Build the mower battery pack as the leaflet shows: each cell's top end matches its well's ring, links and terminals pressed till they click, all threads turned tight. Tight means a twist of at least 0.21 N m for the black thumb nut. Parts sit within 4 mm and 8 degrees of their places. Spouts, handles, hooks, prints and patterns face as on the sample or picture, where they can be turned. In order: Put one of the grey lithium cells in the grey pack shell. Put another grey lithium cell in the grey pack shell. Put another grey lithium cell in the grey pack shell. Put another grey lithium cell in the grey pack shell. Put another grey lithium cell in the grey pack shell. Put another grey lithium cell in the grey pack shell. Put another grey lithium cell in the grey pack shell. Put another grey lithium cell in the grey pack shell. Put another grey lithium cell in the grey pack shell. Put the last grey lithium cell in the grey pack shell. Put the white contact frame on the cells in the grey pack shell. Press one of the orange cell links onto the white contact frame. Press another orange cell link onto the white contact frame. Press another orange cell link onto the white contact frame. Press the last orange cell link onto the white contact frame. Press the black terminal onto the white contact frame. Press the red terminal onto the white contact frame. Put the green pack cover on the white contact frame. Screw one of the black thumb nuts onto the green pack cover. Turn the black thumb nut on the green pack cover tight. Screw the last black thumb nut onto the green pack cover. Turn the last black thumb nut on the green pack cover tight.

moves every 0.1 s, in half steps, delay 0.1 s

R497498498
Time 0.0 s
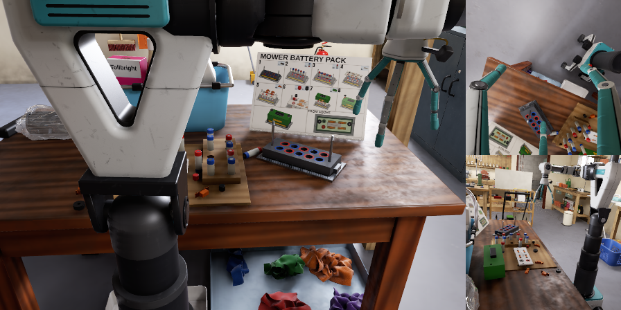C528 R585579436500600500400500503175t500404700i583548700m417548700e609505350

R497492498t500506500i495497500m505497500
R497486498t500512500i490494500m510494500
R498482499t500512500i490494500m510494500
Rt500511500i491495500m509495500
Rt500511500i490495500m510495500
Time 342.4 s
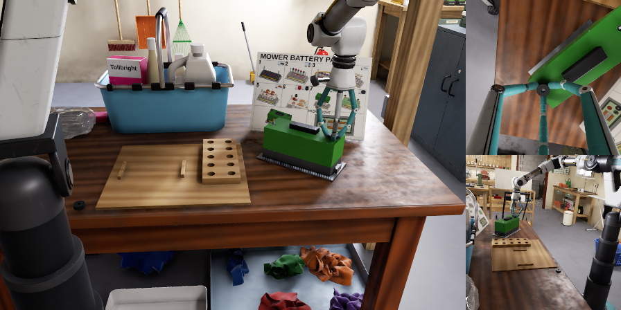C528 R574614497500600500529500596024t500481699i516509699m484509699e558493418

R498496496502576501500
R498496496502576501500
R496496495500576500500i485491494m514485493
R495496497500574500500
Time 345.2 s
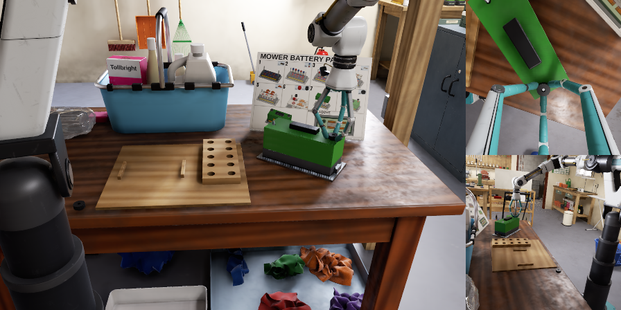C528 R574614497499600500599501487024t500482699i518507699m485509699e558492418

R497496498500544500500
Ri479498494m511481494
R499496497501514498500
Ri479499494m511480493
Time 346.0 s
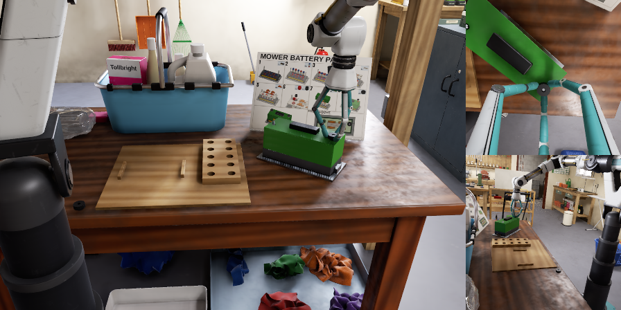C528 R573614497500600500592500460024t500482699i518506699m486510699e558492418

hold
Rt500506498i489500497m506491497
Rt500501500i500499500m501500500
Rt500499500i501501500m499500500
Rt500499500i501501500m498500500
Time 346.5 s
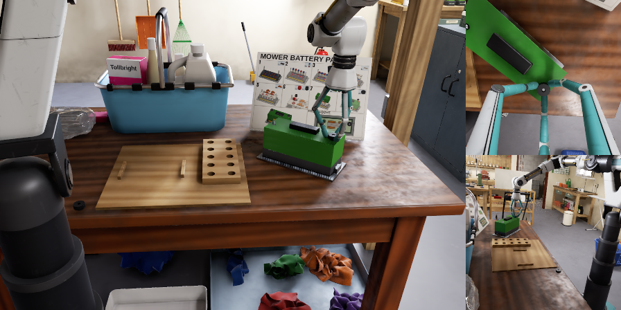C528 R573614497500600500592500460025t500481699i519506699m485511699e558492418

Rt500498500i501502500m497500500
Rt500498500i502502500m497501500
Rt500495500i503504500m495502500
Ri502504500
Ri501503500
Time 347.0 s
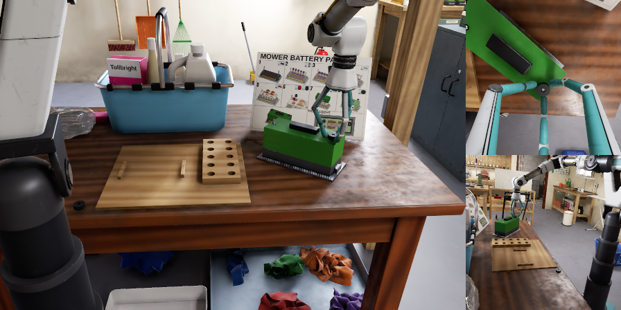C528 R574614497500600500591500459036t500476699i522510699m480513699e558492418

Ri500502500m498500500
R497488498
R497470498
R485456494500494500500
R463448488500484500500
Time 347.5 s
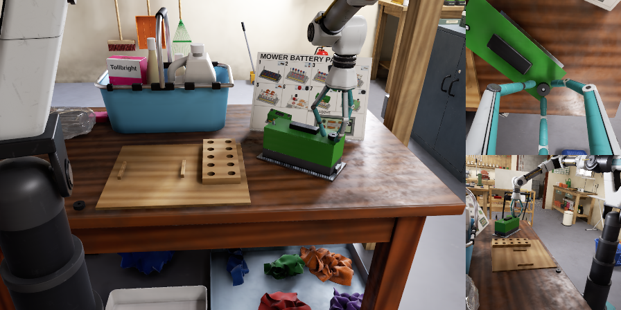C528 R573612497500600500591500459039t500474699i522512699m477513699e558492418

R430462477500466500500
R391484468500446500500
R361506460500430500500
R343518456500420500500
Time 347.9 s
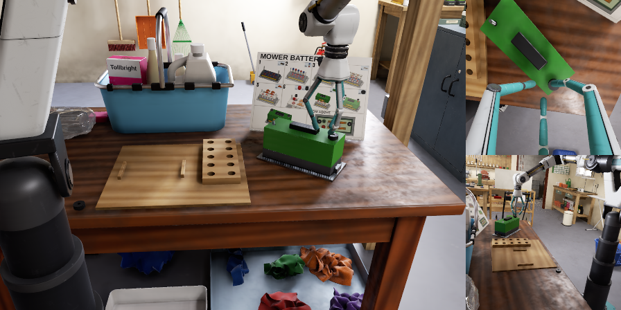C528 R565606495500600500596500474039t500474699i522512699m477513699e558483416

R336522455502416501500
R335524454501416503500
R333526453501416503500
R333526453499416502500
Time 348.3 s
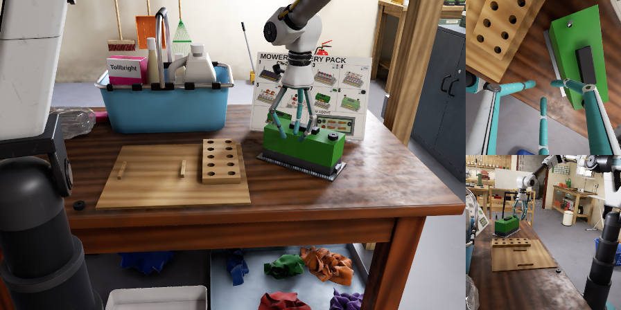C528 R540610488500600500598499519039t500474699i522512699m477513699e558481416

R335526454500416500500
R335526454500416500500
R335526454500416500500
R334524455501416503500
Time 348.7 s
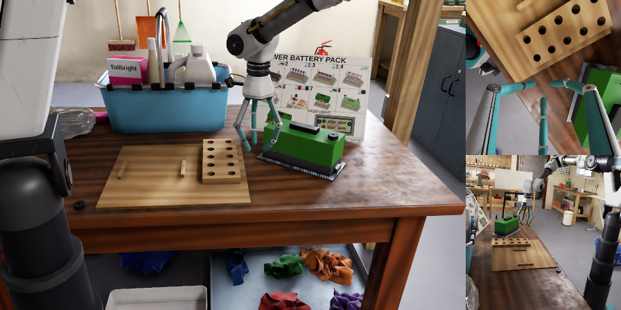C528 R513615481501600500579500561039t500474699i522512699m477513699e558492418

R335524456499416502500
R335524456500418500500
R335524456500418500500
R335524454502416501500
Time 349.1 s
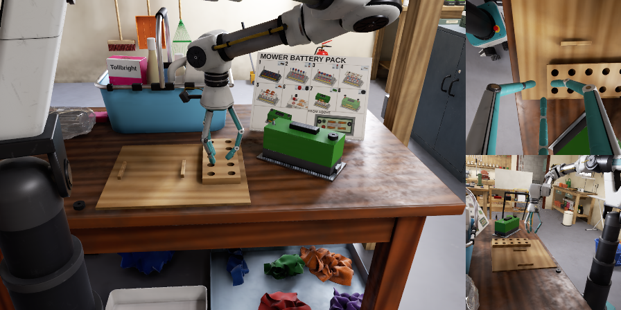C528 R487619474500600500543500590039t500474699i522512699m477513699e554516421

R334524455502416501500e418634537
R335526454500416500500
R334524455500416500500
R335524456500416500500
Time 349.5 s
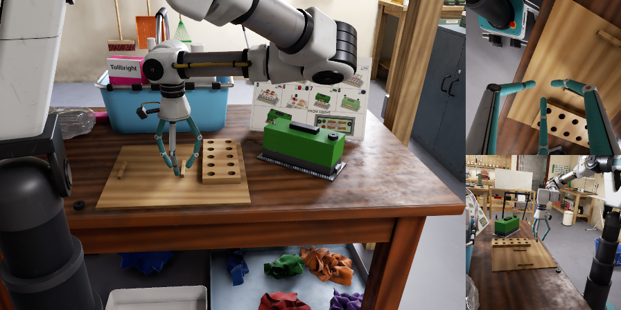C528 R460624467500600500497500600039t500474699i522512699m477513699e541540427

R336524455502416501500
R336526455502416501500
R335526454500416500500
R336526455500416500500e363550552
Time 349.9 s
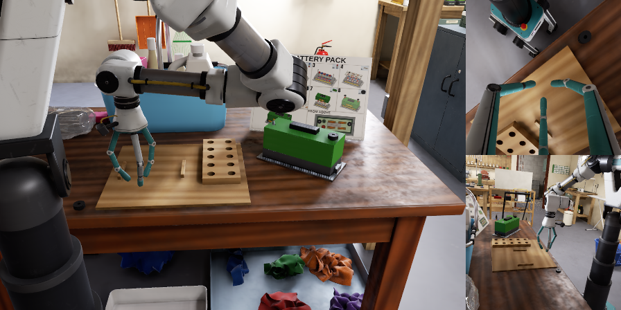C528 R437628461500600500457500590039t500474699i522512699m477513699e521556434

R344524457500418500500
R365522462502424501500
R393522469502440501500
R427526478
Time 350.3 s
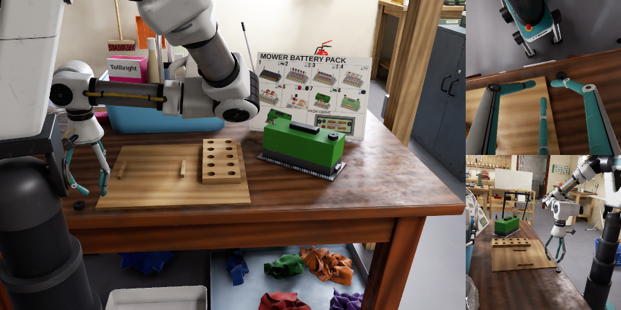C528 R409633454501600500418500557039t500474699i522512699m477513699e498564442

R457526486499482502500
hold
hold
hold
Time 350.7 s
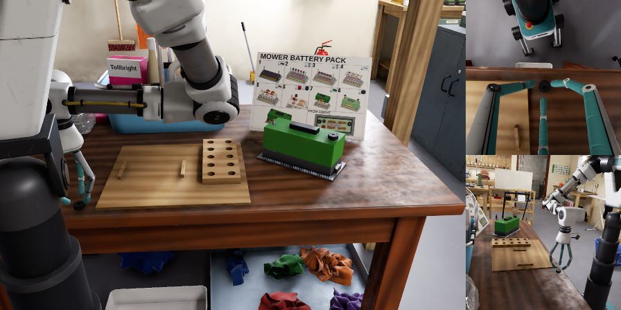C528 R399637452500600500410500543039t500474699i522512699m477513699e490566444

hold
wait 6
R498500499
hold
hold
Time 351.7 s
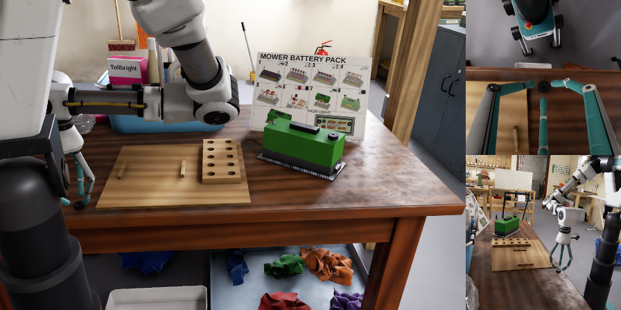C528 R399637451500600500410500543039t500474699i522512699m477513699e490566444

R499498497
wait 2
R498508499501502498500
R499520502
R497528501
R497528501
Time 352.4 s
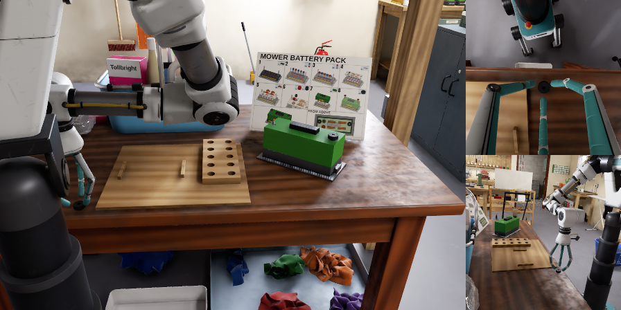C528 R399638452500600500410500544039t500474699i522512699m477513699e489567443

R498520499
hold
hold
hold
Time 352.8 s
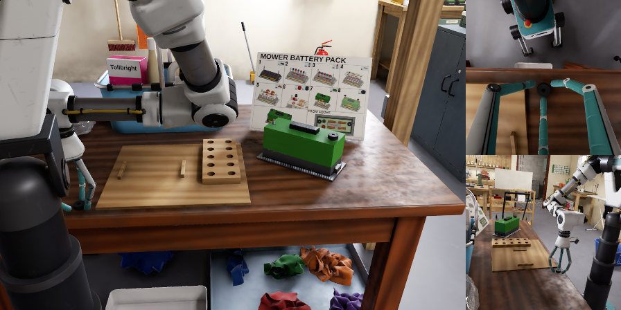C528 R399642452500600500410500544039t500474699i522512699m477513699e489567442

hold
Rt500504500i496498500m504497500
hold
Rt500504500i496498500m504498500
Rt500504500i496498500m504498500
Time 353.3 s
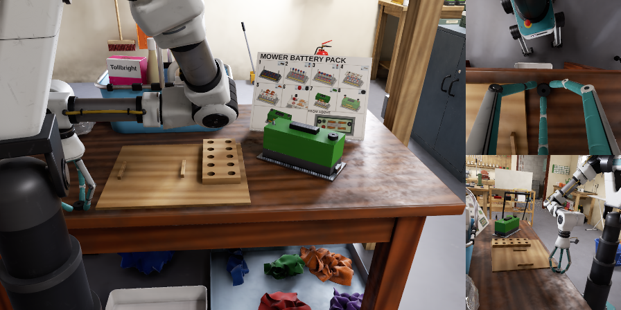C528 R399642452500600500410500544031t500478699i519511699m481511699e489567442

Rt500504500i496498500m504498500
Rt500504500i496498500m504498500
Rt500502500i496498499m504498499
Rt500507497i490494496m510494496
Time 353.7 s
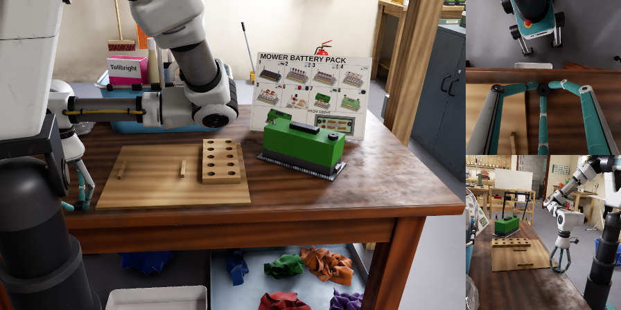C528 R399642452500600500410500544026t500481700i517510700m483510700e489567442

Rt500512495i484491493m517490493
Rt500513495i483490493m518490493
hold
Rt500512497
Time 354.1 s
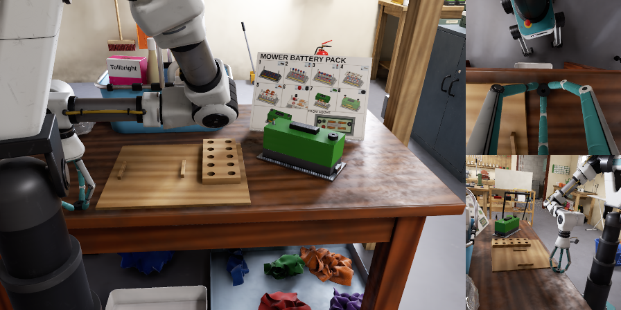C528 R399642452500600500410500544024t500482698i516509699m484509699e489567442

hold
hold
R504484500
R513470505500498500500
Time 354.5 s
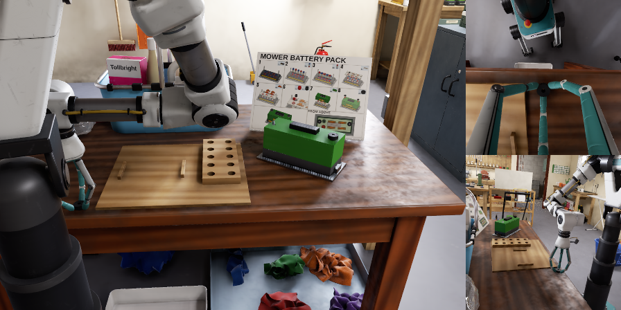C528 R399642452500600500410500544024t500482698i516509699m484509699e489567442

R539460521500484500500
R568460535500466500500
R599462553500450500500
R621462562500442500500
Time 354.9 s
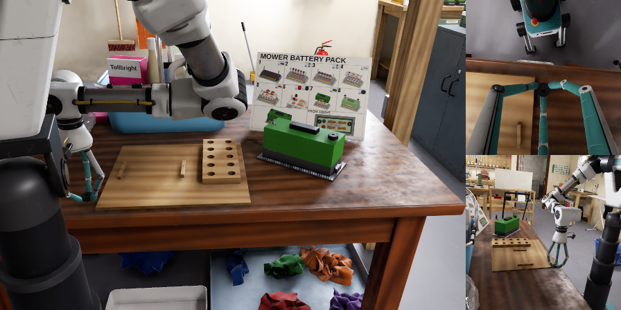C528 R406637456500600500406500534024t500482698i516509699m484509699e494564444

R633460569500438500500
R637460571500436500500
R637460571500434500500e617394502
R637460571498434499500
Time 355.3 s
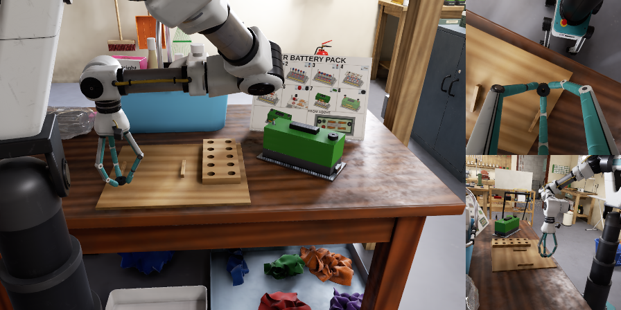C528 R427631467500600501400500500024t500482698i516509699m484509699e513551447

R637460571498434499500
R637460571498436499500
R637460571501436498500
R637460571501436498500
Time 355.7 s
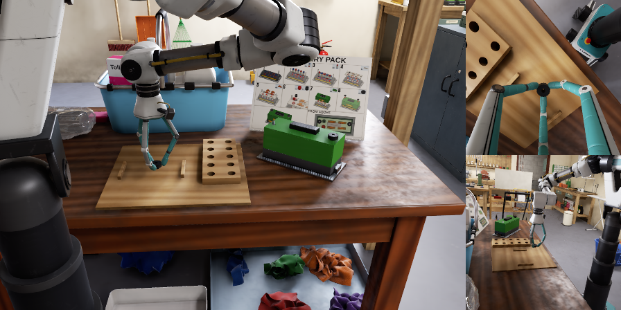C528 R449625479500600500406500465024t500482698i516509699m484509699e530534445

R637460571501434498500
R637460571500434500500
R638460572500434500500
R638460572500434500500
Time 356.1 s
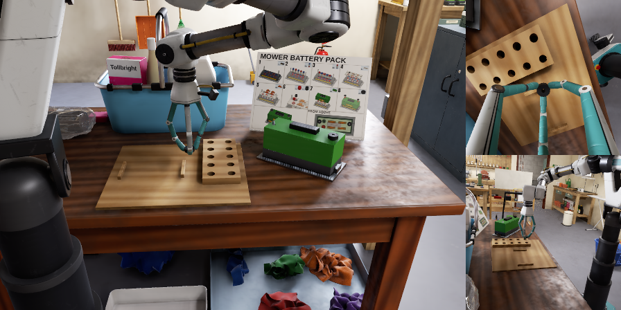C528 R472619491500600500425500434024t500482698i516509699m484509699e541521440

R639460571500434500500
R637460571500434500500
R637460571501434498500
R637460571501434498500
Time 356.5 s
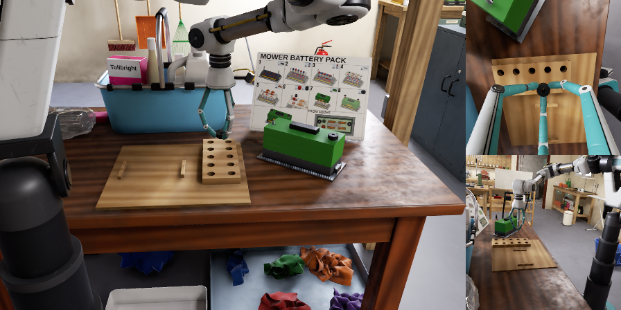C528 R494614503500600500453500412024t500482698i516509699m484509699e548512434

R637458571503434499500
R635460570501436498500
R625464564501438498500
R606472556501442498500e494494510
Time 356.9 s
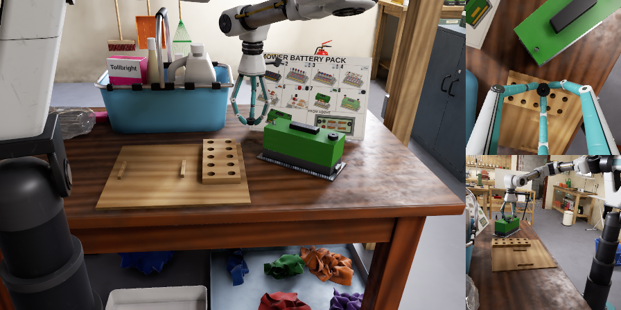C528 R517608515500600500487500401024t500482698i516509699m484509699e550508432

R577488538501458498500e492498514
R551502523
R526506511
hold
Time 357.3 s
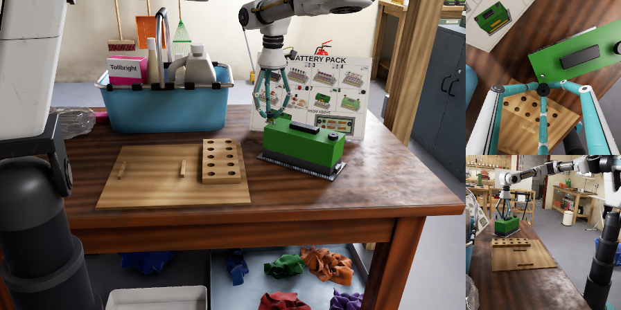C528 R530606521501600500509500400024t500482698i516509699m484509699e549507434

R503500499
hold
R498498496500500500500
hold
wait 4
